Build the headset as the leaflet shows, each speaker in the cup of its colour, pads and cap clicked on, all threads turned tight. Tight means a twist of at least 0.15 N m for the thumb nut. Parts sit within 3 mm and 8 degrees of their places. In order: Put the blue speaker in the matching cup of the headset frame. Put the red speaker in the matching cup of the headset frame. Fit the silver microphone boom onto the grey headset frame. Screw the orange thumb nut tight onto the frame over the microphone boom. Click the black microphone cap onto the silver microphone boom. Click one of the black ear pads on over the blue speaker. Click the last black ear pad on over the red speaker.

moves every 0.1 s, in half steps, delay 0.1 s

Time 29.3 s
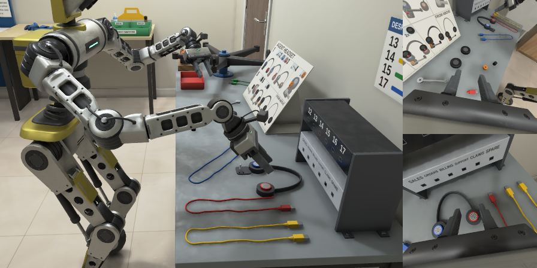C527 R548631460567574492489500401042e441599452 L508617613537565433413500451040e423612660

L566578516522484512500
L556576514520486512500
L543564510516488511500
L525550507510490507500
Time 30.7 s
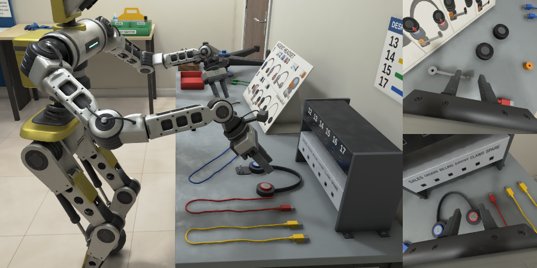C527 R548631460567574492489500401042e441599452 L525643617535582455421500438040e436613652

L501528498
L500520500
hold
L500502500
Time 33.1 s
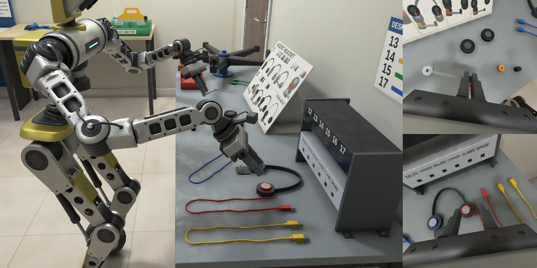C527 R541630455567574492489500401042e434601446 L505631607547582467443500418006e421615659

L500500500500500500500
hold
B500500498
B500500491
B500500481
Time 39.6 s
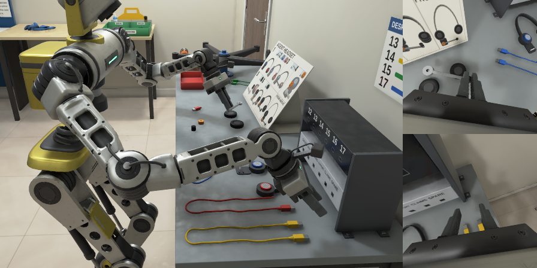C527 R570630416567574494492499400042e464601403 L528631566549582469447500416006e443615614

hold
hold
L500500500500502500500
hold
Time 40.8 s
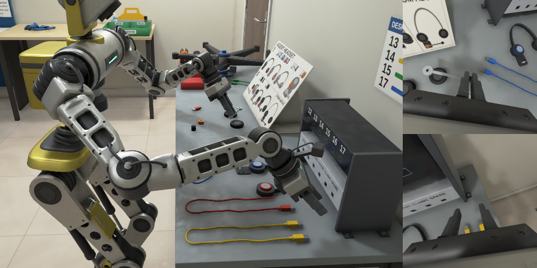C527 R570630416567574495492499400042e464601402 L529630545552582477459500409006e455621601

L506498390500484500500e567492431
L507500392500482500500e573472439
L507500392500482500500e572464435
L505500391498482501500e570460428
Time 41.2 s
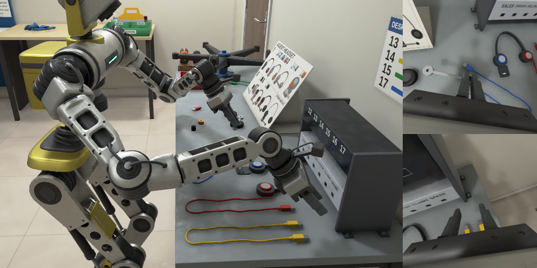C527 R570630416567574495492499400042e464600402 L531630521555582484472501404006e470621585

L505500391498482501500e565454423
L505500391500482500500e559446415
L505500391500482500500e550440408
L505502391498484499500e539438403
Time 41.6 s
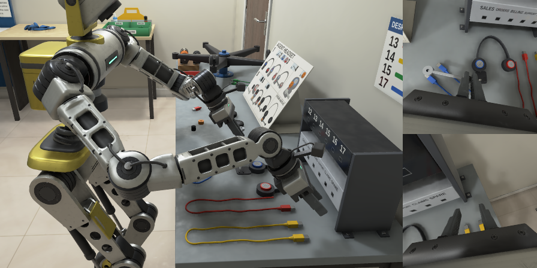C527 R570630416567574495492499400042e464601402 L533630501557582491484500401006e484611567

L505504393498484501500e528438400
L503510399499484502500e518436399
L502518409499484502500e505440408
L503526438498486499500e496460431
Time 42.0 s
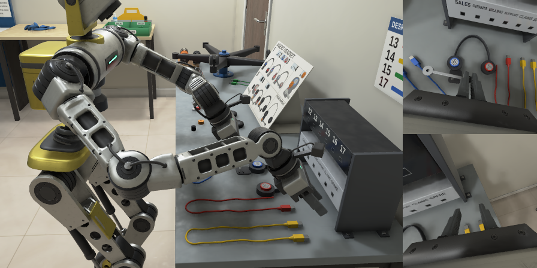C527 R570630416567574495492499400042e464601402 L534631475557582500498501400006e491597546

L501528467498490499500e494480461
L499520487e496494484
hold
L498502499499500502500
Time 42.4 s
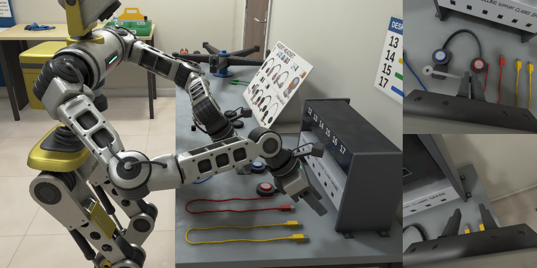C527 R570630416567574495492500400042e464600402 L535636466558581504506500400006e490591535

hold
hold
L500524500e501500498
L500542500500498500500e499500496
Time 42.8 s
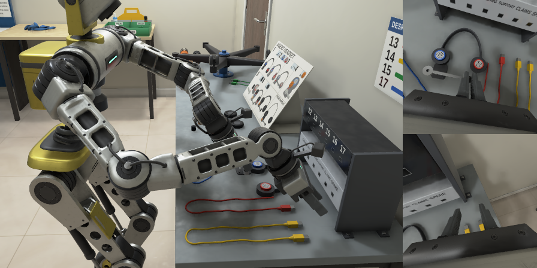C527 R570630416567574495493500400042e464600402 L534636466557582504506500400006e490591535

L500536500e497504495
L500520500e499502498
L500514500499500502500e498504499
L500514500
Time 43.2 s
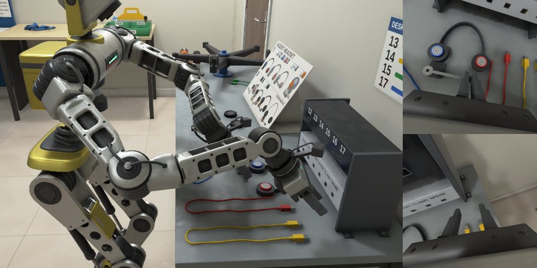C527 R570630416567574495493500400042e464601402 L534643466557582504507500400006e490591534

L498514499
L498514499
L500514500
L500514500
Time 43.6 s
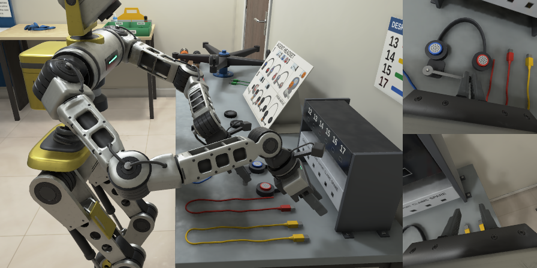C527 R570630416567574495493500400042e464601402 L534646466557582504507500400006e489593534

hold
L500504500
hold
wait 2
L500502500498500499536
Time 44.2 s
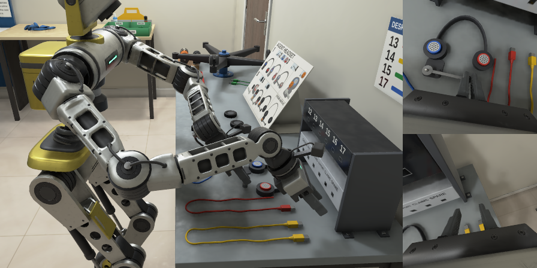C527 R570630416567574495492500400042e464601402 L534648466557582504507501400006e489593533

hold
hold
hold
L498488506499498502500
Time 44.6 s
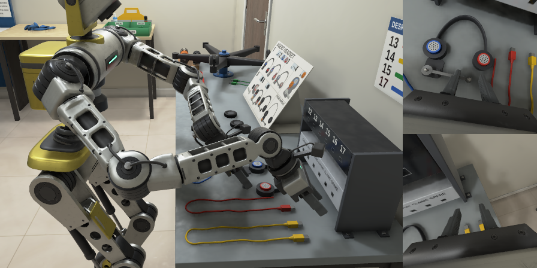C527 R570630416567574495493500400042e464601402 L534648466557582504507500400042e489594534

L496470513500496506500
L490460535499492510500
L480462565499488512500
L472470588498488514500
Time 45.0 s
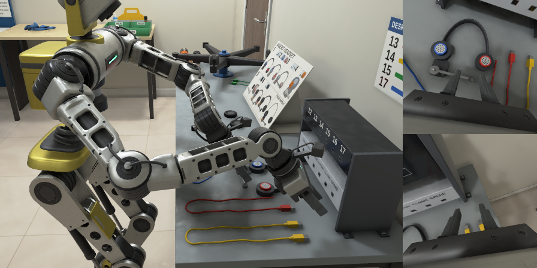C527 R570630416567574495493500400042e464601402 L533643469554584505510500401042e491592537

L468482599498488514500
L468492601498488514500
L467500603498486516500
L467502603498486516500
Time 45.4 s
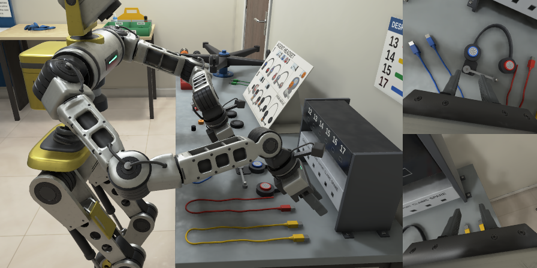C527 R570630416567574495493500400042e464601402 L528638487546589508518499402042e494592557

L467502603498488516500
L467502603498488516500
L468502601496486515500
L468502601496486515500
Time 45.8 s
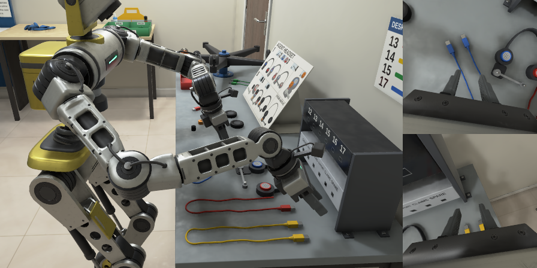C527 R570630416567574495493500400042e464601402 L520638509535593509527499404042e491594577

L466502601496486515500
L466500601496486513500
L468500601496488513500
L468500601494488515500
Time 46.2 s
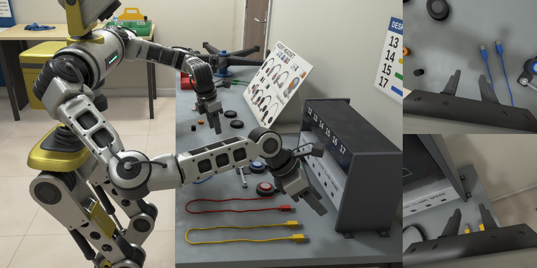C527 R570630416567574495493500400042e464601402 L512638533523597508538499407042e482594598

L468502599494488515500
L468502599494488513500
L468502599494488513500
L470508593494488513500
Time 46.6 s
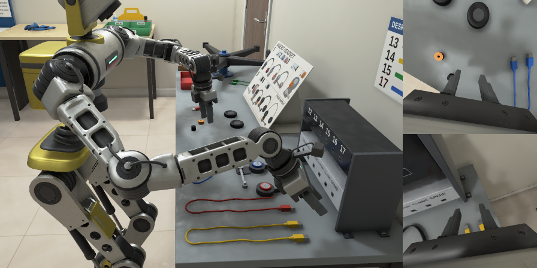C527 R570630416567574495493500400042e464601402 L505638555512599505546499411042e467589617

L473516584494488513500
L477522566495488511500
L486526542495492509500
L493522519496496505500
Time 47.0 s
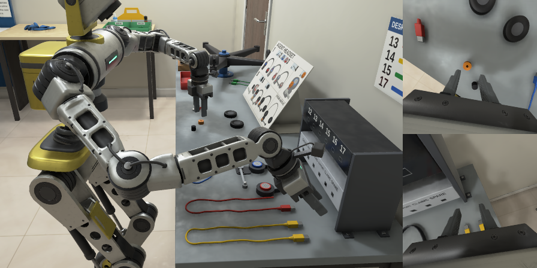C527 R570630416567574495493500400042e464601402 L499641573503600501554500416042e451582627

hold
L500502500
hold
hold
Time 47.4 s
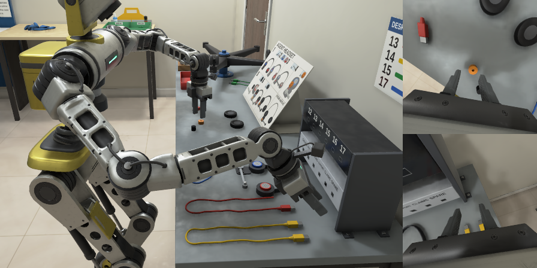C527 R570630416567574495492500400042e464601402 L498644575500600500555500417042e449581628

L500500500
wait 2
L505506497
L509514496
L511524497
L507530498
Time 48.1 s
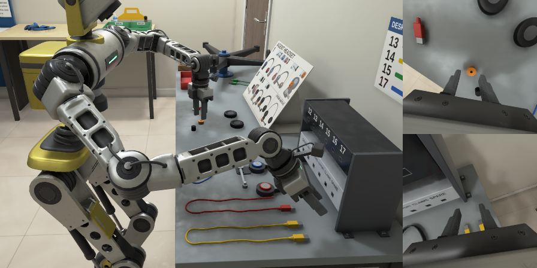C527 R570630416567574495492500400042e464601402 L500646575500600500555500417042e451582628

L502528499
L500520500
L500510500
hold
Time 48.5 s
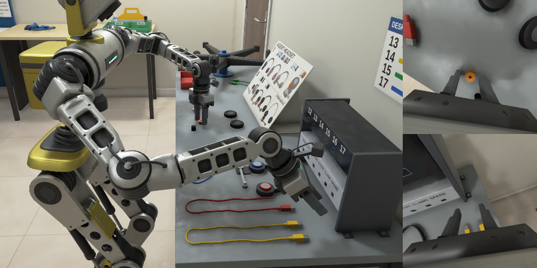C527 R570630416567574495493500400042e464601402 L500651575500600500555500417042e451585627

hold
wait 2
R500500500500500500492 L500500500502498501460
L500500500502498501460
L500500500500500500478
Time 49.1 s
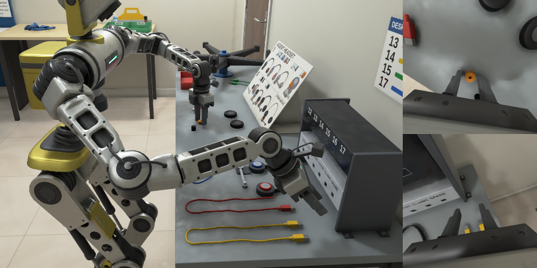C527 R570630416567574495493500400035e464601402 L500652575500600500556500417023e452585627

hold
R499500504500496500500 L501488496500498500500
R498498514501490498500 L504466487500492500500
R498500531501480496500 L509448467500484500500
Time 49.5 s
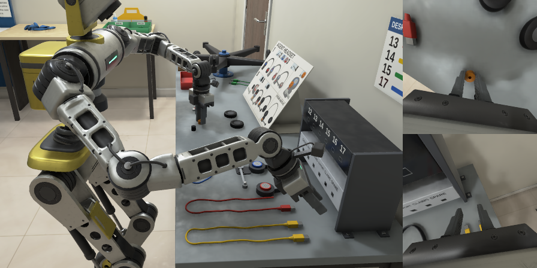C527 R570630416567574495494499400034e464601402 L500651574500600500556500417022e452585627

R497508549499472496500 L518442443499478502500e551506473
R499516564499468496500 L528448423499472502500e572514456
R499520570502466494500 L531462409500468500500
R497520570502466494500 L534474401500468500500
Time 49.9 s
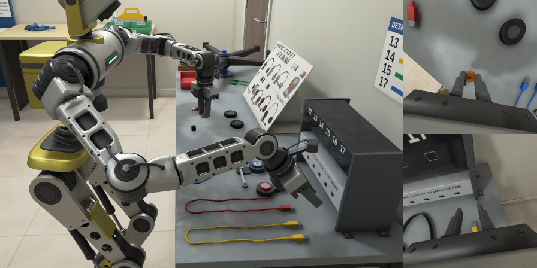C527 R570632426569572508512499401034e463602402 L504639563500600500569500427022e462586621

R496520567502466494500 L536482400500468500500
R496518565504466495500 L538490401500466500500
R497514563504466495500 L538498401500466500500
R497510563504466495500 L538502401500466500500
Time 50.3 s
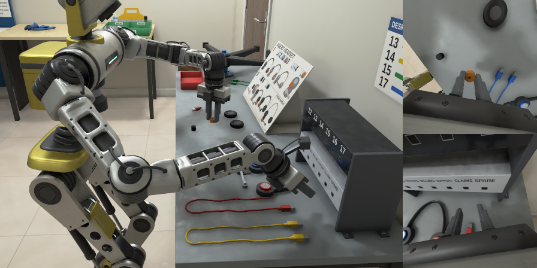C527 R569636441568569527537500407034e463605405 L512635542499600500585501447022e479592604

R499510564503466497500 L538504401501466498500
R499516564503468497500 L538504401499466498500
R499528564501472496500 L538502401498468499500
R499534556501478496500 L537502398500470500500
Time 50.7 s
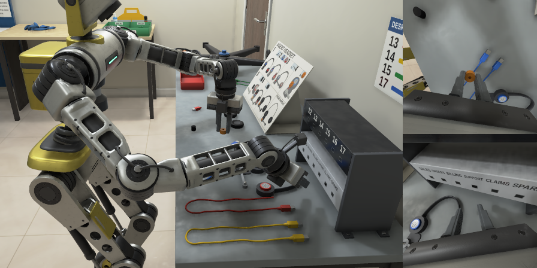C527 R568639455561566545559500419034e466606409 L520636520500600501595501470022e489594584

R499530541502486499500 L537502398500470500500
R500520523502494499500 L535504404499470498500
R500508508500498500500 L531510411499472498500
L524518430498476499500
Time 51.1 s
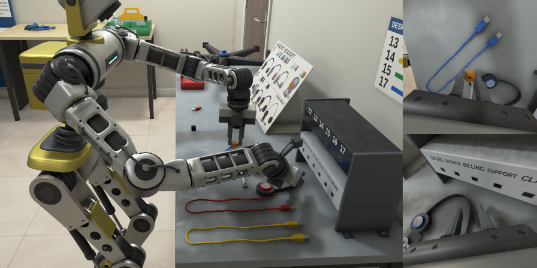C527 R568645464556564552568500426034e468609415 L528636498499600501600501492022e494592561

R501500498500500500500 L515524454498482499500
L508522479499490498500
L502512494501496498500
L500504500
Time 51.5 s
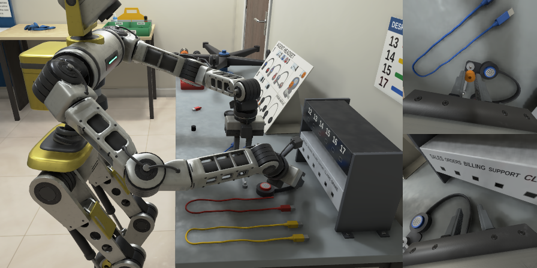C527 R568645464556564552568500427034e468609415 L532640487500600500600500506022e494591548

hold
hold
hold
R505506505498500499500 L502500501499492502500
R511512511 L502500501499482502500
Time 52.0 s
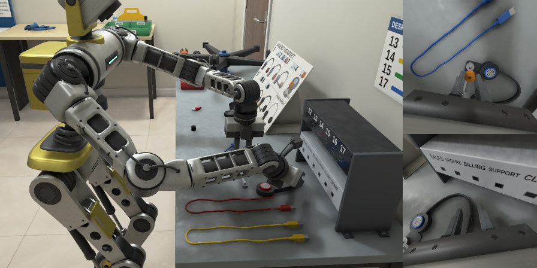C527 R568645464556564552568500427034e468609415 L532641487500600500600500507022e494592548

R516516517499498498500 L502500501500478500500
R518518517499498498500 L500500500501480498500
R517518515 L500500500500488500500
R511512511
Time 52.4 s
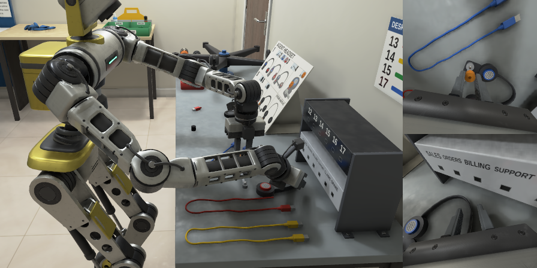C527 R571648467556564552569498427034e471609420 L532641487500600500598500521022e493592548

R505508505
R502502501
hold
hold
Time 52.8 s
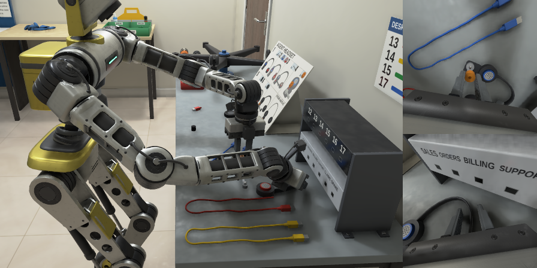C527 R573650469557564552569498427034e472609422 L532641488499600500597501523022e493592548

R500500500500500500466
hold
hold
hold
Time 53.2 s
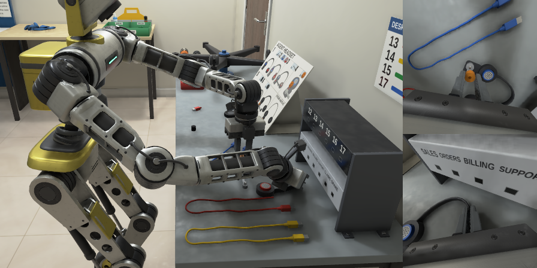C527 R573650469557564552569498427005e472609422 L532641488499600500597501522022e493592548

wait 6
L499504504
L496508507
L496512507499500498500
L498514506
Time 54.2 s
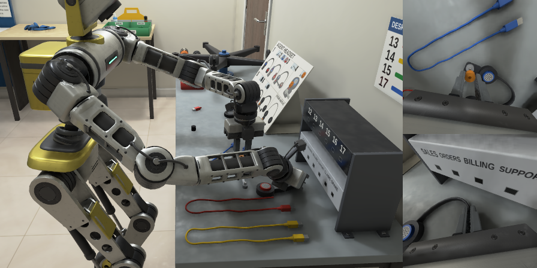C527 R573650469557564552569498427005e472609422 L531642488500600500597501522022e493593549

L499516504500500500500
L499516502
L500512500
L500510500
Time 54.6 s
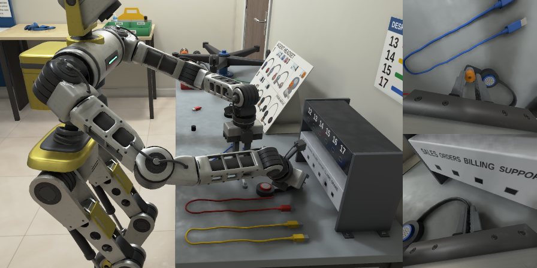C527 R573650469557564552569498427005e472609422 L531645489500600500597500522022e493594550

L500508500
L500508500
L501510498
L500512500
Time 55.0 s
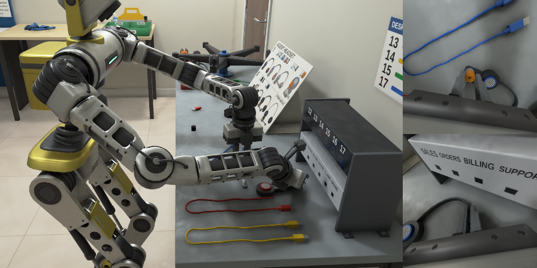C527 R573650468557564552568498427005e472609422 L531646489500600500597500522022e493595550

L500508500
hold
hold
L500502500500546500500
L500502500500592500500
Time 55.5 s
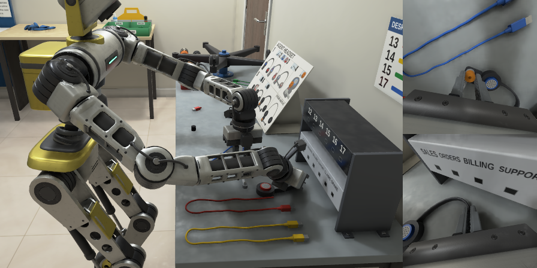C527 R573650469557564552568498427005e472609422 L531648489500600500598500519022e492596550

L500502500500608500500
L500502500500610500500
L500502500498610499500
L500502500498610499500
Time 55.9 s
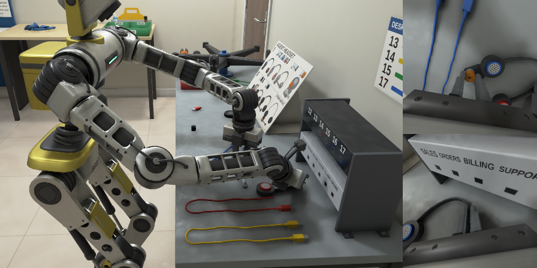C527 R573650469557564552568498427005e472609422 L531648489500600500581500442022e493593550

L500502500500610500500
L500502500500610500500
L500502500500610500500
L500502500500610500500
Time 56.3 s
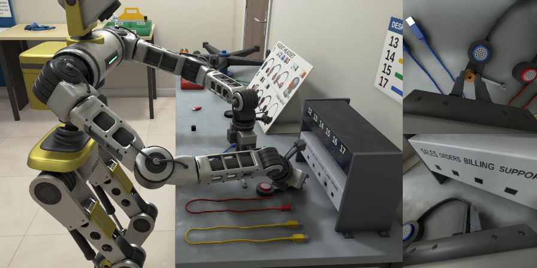C527 R573650469557564552569498427005e472609422 L531648489500600500523500403022e494590551

L502502501498610499500
L502502501498610499500
L502502501500612500500
L502502501500612500500
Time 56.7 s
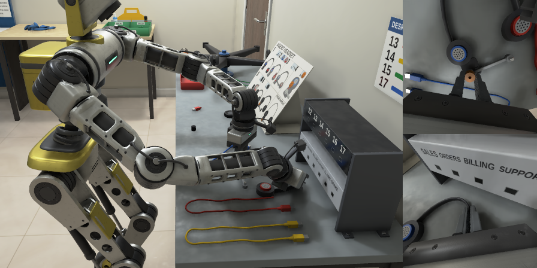C527 R573650469557564551568498427005e472609422 L531648489500600501445500417022e495588551

L502502501498610499500
L502502501498610499500
L502502501500610500500
L500502500500610500500
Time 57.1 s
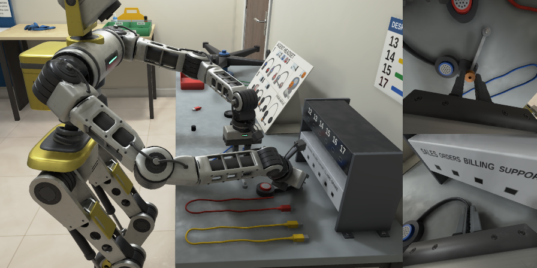C527 R573650469557564551568498427005e472609422 L531648489500600501400500494022e496586551

L500502500498610499500
L500502500500610500500
L501502498500610500500
L501502498500612500500
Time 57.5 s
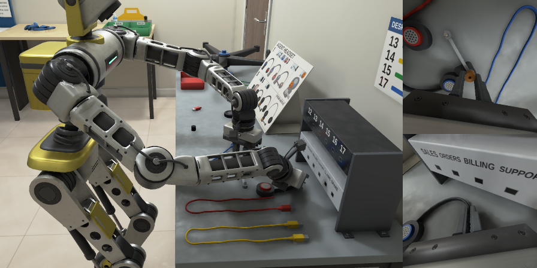C527 R573650469557564551568498427005e472609422 L531648489500600500428500569022e496584552

L501502498500612500500
L501502498500610500500
L501502498498610499500
L500502500498610499500
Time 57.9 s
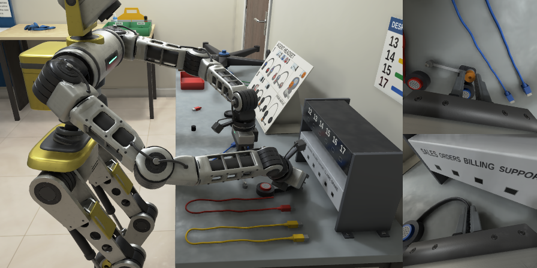C527 R573650469557564551568498427005e472609422 L531648489500600500491500600022e496583551

L500502500500610500500
L500502500500604500500
L501502498498566499500
L500502500500524500500
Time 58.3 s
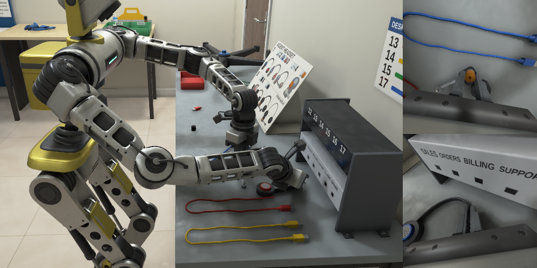C527 R573650469557564551568498427005e472609422 L531648489500600500570500571022e497582551

hold
hold
L500502500500500500510
L500502500500500500508
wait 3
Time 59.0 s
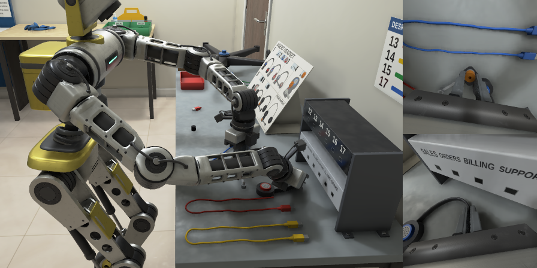C527 R573650469557564552568498427005e472609422 L531648489500600500574500568022e497582551

hold
L501500498500474500500
L501500498500430500500
L500500500500400500500
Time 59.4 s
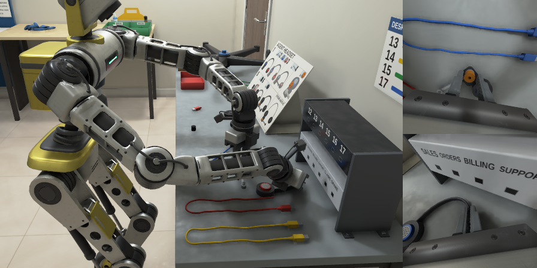C527 R573650469557564552569498427005e472609422 L531648489500600500568500573030e496582551

L499500502500392500500e497512503
L500500500500390500500
L500498500500390500500
L500498500500390500500
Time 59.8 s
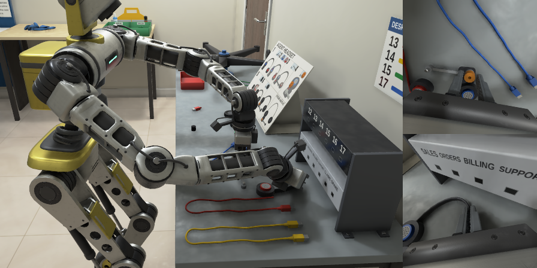C527 R573650469557564552569498427005e472608423 L531648489500600500498500600030e496584551

L500500500500390500500
L500502500500390500500
L500500500500390500500
L500498500500390500500
